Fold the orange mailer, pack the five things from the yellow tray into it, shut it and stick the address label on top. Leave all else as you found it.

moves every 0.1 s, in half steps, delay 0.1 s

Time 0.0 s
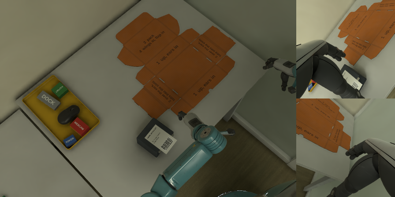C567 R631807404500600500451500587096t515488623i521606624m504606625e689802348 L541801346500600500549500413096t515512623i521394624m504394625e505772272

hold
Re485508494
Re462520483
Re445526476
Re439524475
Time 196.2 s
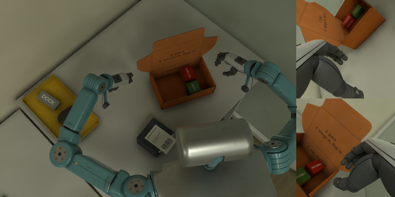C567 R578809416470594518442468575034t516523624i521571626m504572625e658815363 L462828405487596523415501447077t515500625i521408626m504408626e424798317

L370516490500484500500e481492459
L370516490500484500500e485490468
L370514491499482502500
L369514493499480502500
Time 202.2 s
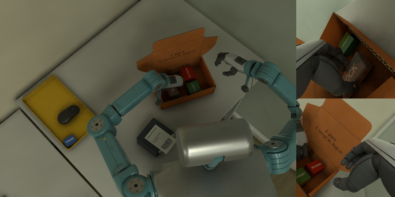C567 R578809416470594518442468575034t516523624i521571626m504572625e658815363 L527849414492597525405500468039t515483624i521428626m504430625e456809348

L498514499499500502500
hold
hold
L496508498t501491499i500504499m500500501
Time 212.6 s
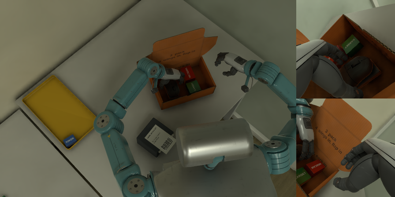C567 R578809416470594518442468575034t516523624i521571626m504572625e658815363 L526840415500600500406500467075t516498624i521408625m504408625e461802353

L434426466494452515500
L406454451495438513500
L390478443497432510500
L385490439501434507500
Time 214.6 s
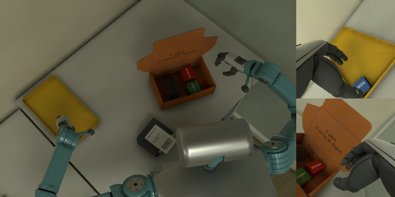C567 R578809416470594518442468575034t516523624i521571626m504572625e658815363 L415833354499600499554499416075t516498624i521408625m504408625e421777260

hold
hold
hold
L500520500500498500500t499495500i500505500m500505500
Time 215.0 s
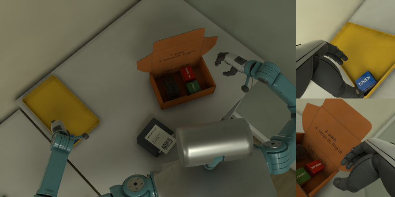C567 R578809416470594518442468575034t516523624i521571626m504572625e658815363 L413834352500600500555500416075t516498624i521408625m504408625e421777259

L500540500
L499544502500498500500i500505500m500505500
L500538500500498500500t500496500i500505500m500505500
L502532501500498500500t500496500
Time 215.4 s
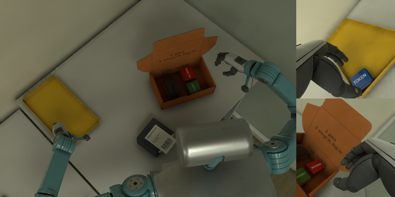C567 R578809416470594518442468575034t516523624i521571626m504572625e658815363 L413843353500600500556500417064t515493624i521414625m504414625e420777261

L502530501t501500500i500501500m500500501
L500528500t500496500i500503500m500501500
L500526500t500499500i500501500
L500516500t500497500i500502500
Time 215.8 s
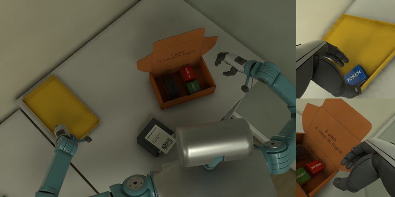C567 R578809416470594518442468575034t516523624i521571626m504572625e658815363 L413849353500600500557500418058t515490625i521418625m504416625e420779262

Lt500499500i500499500
hold
hold
L499500502t500495500i500506500m500505500
L497502505t500489500i500512500m500511500
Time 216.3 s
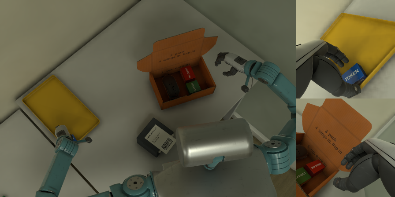C567 R578809416470594518442468575034t516523624i521571626m504572625e658815363 L413849353500600500557500418055t515488625i521418625m504418625e420779263

L497502505t500489500i500512500m500512500
L495504504t500501500i500512500m500512500
L495506504t500501500i500501500m500499500
L496510503t500497499i500500499m500497499
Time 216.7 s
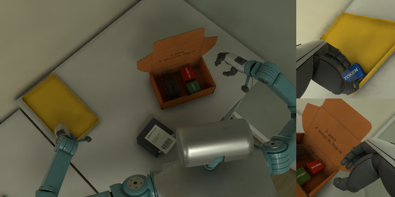C567 R578809416470594518442468575034t516523624i521571626m504572625e658815363 L412850354500600500557500418038t515484625i521432626m504430625e419779264

L500510500t501489499i500503499m500500499
L500512500t501488498i500505499m500504499
Lt501488499i500505500
Lt501489498i500504499
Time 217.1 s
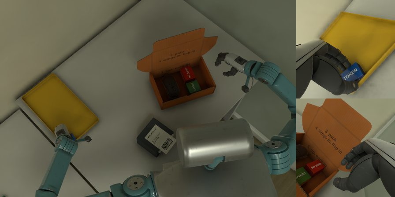C567 R578809416470594518442468575034t516523624i521571626m504572625e658815363 L412850354500600500557500418033t515480624i521433625m504431624e419780264

Lt501490499m500501500
hold
Lt501491499
L499504502t501492499i500503499
L499496502t501493499i500502500
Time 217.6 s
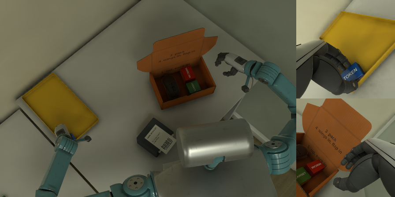C567 R578809416470594518442468575034t516523624i521571626m504572625e658815363 L412850354500600500557500418032t515480624i521433625m504431624e419780264

L495494504
L493496510t500493499i500504499m500501500
L491498513
L491500513i499505499m500502500
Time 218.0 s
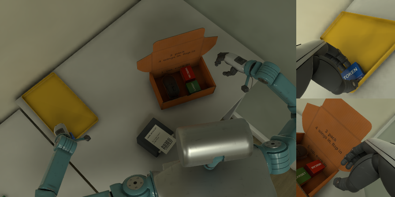C567 R578809416470594518442468575034t516523624i521571626m504572625e658815363 L411849355500600500557500418031t515478624i521432625m504431624e419780265

L495504511
L497508505
L500510500
L501512498t501494499
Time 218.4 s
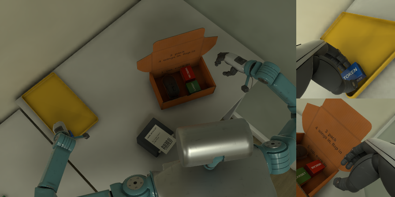C567 R578809416470594518442468575034t516523624i521571626m504572625e658815363 L410850357500600500557500418031t515478624i521433625m504432625e418781266

hold
L500508500
hold
hold
L506476501
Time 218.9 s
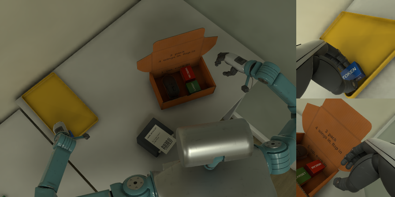C567 R578809416470594518442468575034t516523624i521571626m504572625e658815363 L410851357500600501557501418031t515478624i521433625m504432625e418781267

L517450506500504500500
L552448522500516500500
L588462539500526500500
L609470550500530500500
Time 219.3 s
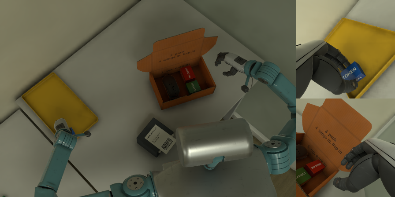C567 R578809416470594518442468575034t516523624i521571626m504572625e658815363 L418843360500600500550501414031t515478624i521433625m504432625e418782269

L617472553500532500500
L618472554500534500500e490528580
L618472554500536500500e496526590
L617470553500538500500t500495499e500524592
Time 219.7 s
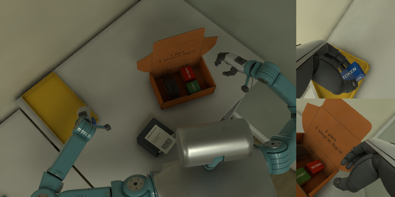C567 R578809416471594518442468575034t516523624i521571626m504572625e658815363 L443836372499600501528501404031t515478624i521433625m504432625e416788285

L618472550498540499500e509522601
L617470551500542500500
L617470551501544498500
L618472550501546498500
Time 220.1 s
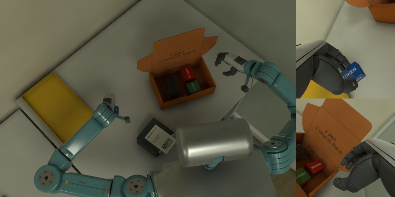C567 R578809416471594518442468575034t516523624i521571626m504572625e658815363 L468830382499600500498500400031t515479624i521433625m504432625e419792307

L620476551500548500500
L621482549500550500500e551500603
L622488547501552498500e557498595
L622496547501552498500e566502590
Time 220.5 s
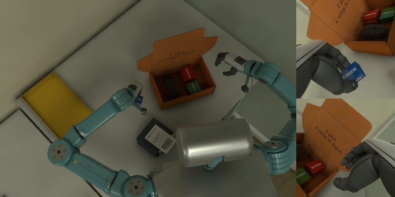C567 R578809416471594518442468575034t516523624i521571626m504572625e658815363 L494825393499600500462500407031t515479624i521433625m504432625e430793330

L623504545501552498500
L623510545501552498500
L623516545501552498500
L621524544503550499500
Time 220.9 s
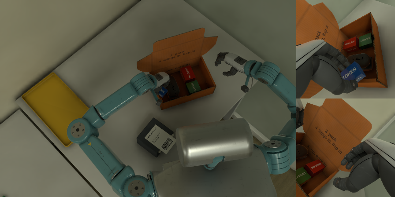C567 R578809416471594518442468575034t516523624i521571626m504572625e658815363 L520827403500600500430500429031t515479624i521433625m504432625e448795347

L620530542503548499500
L610534539500544500500
L597538534500540500500
L570546525503530499500
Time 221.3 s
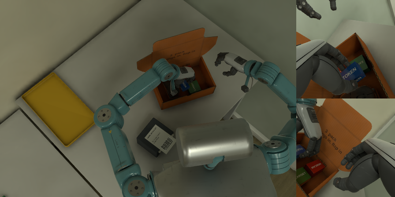C567 R578809416471594518442468575034t516523624i521571626m504572625e658815363 L545833412500600499410500457031t515479624i521433625m504432625e473797358

L542550515503518499500e550516508
L516548508
L504542505
L500526500
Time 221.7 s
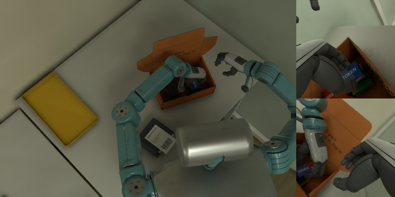C567 R578809416470594518442468575034t516523624i521571626m504572625e658815363 L553843415500600500405500468031t515479624i521433625m504432625e480801359

hold
L498502499500500500500
hold
Lt500496500i501503500
Lt500499500i500501500m500501500
Lt500501500i500499500m500499500
L499500502t500501500m500498500
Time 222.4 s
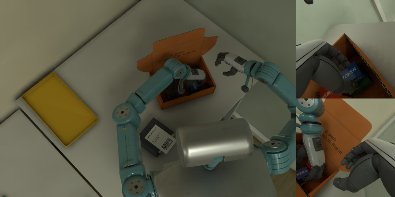C567 R578809416470594518442468575034t516523624i521571626m504572625e658815363 L553845415501600501405501468033t514480624i521432625m504431625e480802359

L499496502t500502500i500498500m500498500
L500478500t500503500i500498500m500497500
L501464498t500506500i500493500m500493500
L500472500t501504500i500492500m500493500
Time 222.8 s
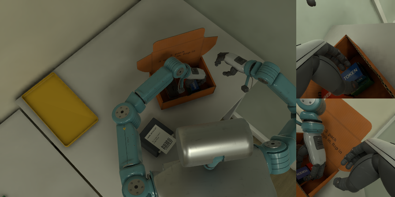C567 R578809416470594518442468575034t516523624i521571626m504572625e658815363 L553841415500600500405501468040t514483624i521429625m504427625e479800359

L500490500
Lm500497500
hold
R500498500 L500498500i500499500
R501488498e504486497 L500488500e510502494
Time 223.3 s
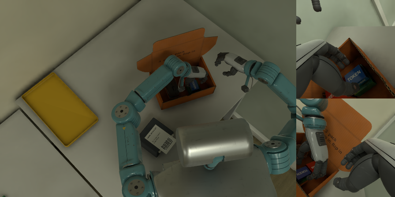C567 R578809416470594518442468575034t516523624i521571626m504572625e658815363 L553840415500600500405501468048t515485624i521422625m504421625e479799359

R501472498e505466491 L501470498e521498486
R502454496502500501500e503450490 L502454496502500501500e528486481
R500446496e499446493 L501446498502500501500e530476482
R500450500e498450495 L500450500e529472483
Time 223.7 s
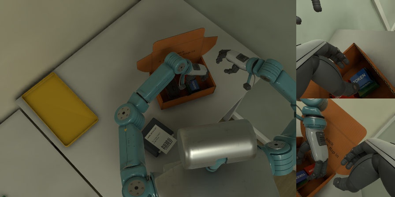C567 R578800415470594519442467575034t516523624i521571626m504572625e659806362 L554830414500600501405501468048t515485624i521422625m504421625e485797356

R499456502e496454495 L499456502e527470482
R499460502e496458494 L500462500e527468482
R499466502e497460489 L500466500e529468483
R499478502498500499500e498464486 L499478502498500499500e530472482
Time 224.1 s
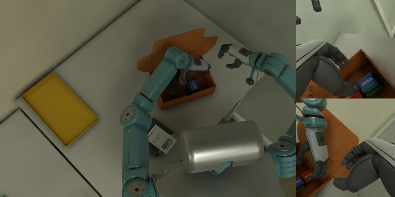C567 R578791416470594518442467575034t516523624i521571626m504572625e658796360 L553822414500600501405501468048t515485624i521422625m504421625e490790352

R499494502 L499494502e523488490
Le511502497
hold
hold
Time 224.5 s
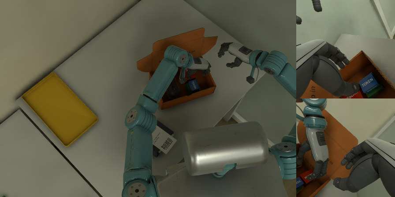C567 R577791416471594517442468575034t516523624i521571626m504572625e658794359 L553821415501600500405501468048t515485624i521422625m504421625e494789350

hold
R505504516493502505500t500496500i500503500m500503500 L458490481497484492500t500496500i500503500m500503500e430524487
R509512536486506513500 L414482458494470481500t500497500i500502500m500501500e375552467
R507516544483506516500 L387482444490462475500t500500501i500501500
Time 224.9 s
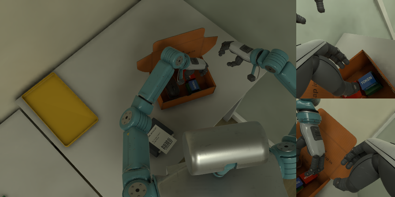C567 R578791419466593513445469578038t515520624i521573626m504574625e657795359 L545819411507600499409506458044t515483624i521424625m504423625e480794347

R509516543480506517500 L382476441490456472500t500499500i500501500
R513516545479508519500 L379476442487450469500t500495500i500503500m500502500
R512516547480508517500 L373476446487446464500t500497500i500502500m500503500
R509518548480508517500 L370476451486440461500t500497500i500502500m500501500
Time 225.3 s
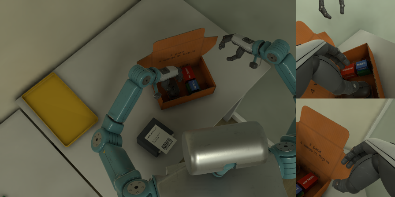C567 R580795429455589501453475585040t515519624i521574626m504574625e654797361 L520814399530595499433520428040t515480624i521426625m504424625e456807329

R510518546480508517500 L372476456485434459500t500501500i500499500m500501500
R510520546480508517500 L384478467484430456500i500499500
R510518546480508517500 L396480478483428455500
R512518547480508517500 L415484495484426453500
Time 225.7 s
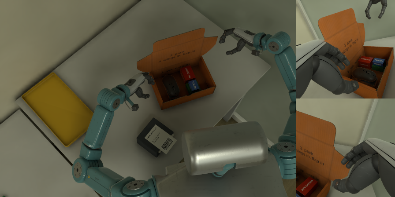C567 R582798438444582491460483590040t515519624i521574626m504574625e648798364 L496808392557582512485524404041t515481624i521425625m504425625e442813306

R512520547480508517500 L435488509484426453500i500501500
R512520547482508518500 L451490542483442462500
R510520546480508517500 L459492580482464473500
R509520548480508517500 L467494607484482483500
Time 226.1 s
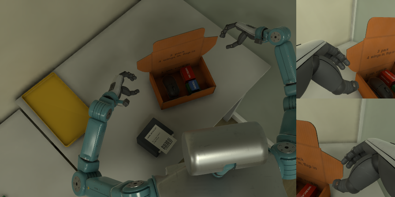C567 R584802448433572483467492594040t515519624i521574626m504574625e642797369 L485806401569566529531510405040t515481624i521426625m504425625e444816305

R510520546481508515500 L478496617488490489500
R509514531487506511500 L490498585492496494500
L499498538
hold
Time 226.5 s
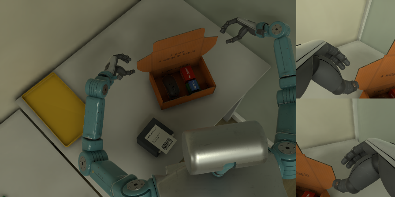C567 R585805454426564478471499596040t515519624i521574626m504574625e636794373 L482805419572564528535501406040t515481624i521426625m504425625e449811319

hold
hold
hold
R490506497t500504500i500495500m500496500 L509508505t500496500i500504500m500503500
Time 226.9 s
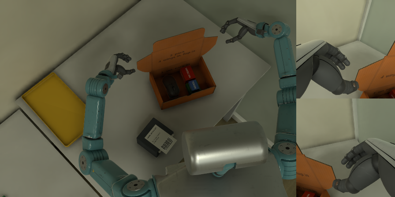C567 R585805454426564479471499596040t515519624i521574626m504574625e637794373 L482805419572564528535502406040t515481624i521426625m504425625e449811319

R479514493t500505500i500494500m500495500 L520514510t500495500i500505500m500504500
R472518493t500505500i500494500m500495500 L526516511i500505500m500504500
R474516493t500504500i500493500m500495500 L526516511t500496500i500505500m500504500
R474516493498500499500t500504500i500494500m500495500 L524516510499498502500t500496500i500505500m500504500
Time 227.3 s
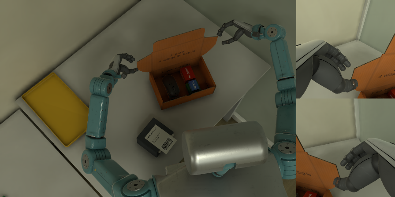C567 R580808453426564479471499596029t516524624i521567626m504569625e636797372 L486808421572564528535502406030t515476624i521432625m504430625e452813320

R474516493i500493499m500495500 L524516510t500496500i500505500m500504500
R474516493t500504500i501493499m500495500 L524516510498500499500t500496500i500505500m500504500
R477514493t499504500i501494500m500495500 L522516509t500496500i500505500m500504500
R485510494t499504500i500496500m500495500 L513508505t500496500i500505500m500504500
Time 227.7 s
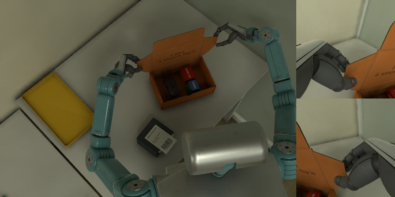C567 R575811451427565478471499596017t515529624i521559625m504562625e634799371 L491812423571564528536501407020t516472624i521438625m504435625e455814322

Rt500504500i500495500m500495500 Lt500496500i500505500m500504500
Rt500504500m500495500 L500500500t499496500i500505500m500504500
Rt500504500i500500499m500495500 Lt499495500i500505500m500504500
Rt500504500i500501500m500495500 Lt500495500i500506500m500504500
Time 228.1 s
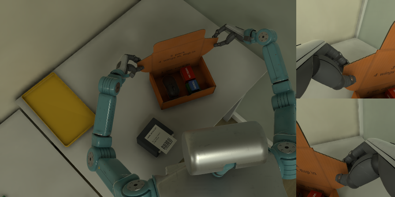C567 R574812451427564478471499596007t515533624i521555625m504556625e634800371 L492812423571564528536501407010t515467624i521444626m504440625e455814322

R501500498500504500500t500504500m500495500 L501500498500496500500t500495500i500506500m500504500
R505500491500526500500t500505500m500500499 L505500491500474500500t500495500m500504500
R506502480500550500500t500505500m500501500 L511502483500450500500t500495500m500505500
R504502471500562500500t500501500i500499500m500499500 L517500475500440500500t500500499i500502499m500505500
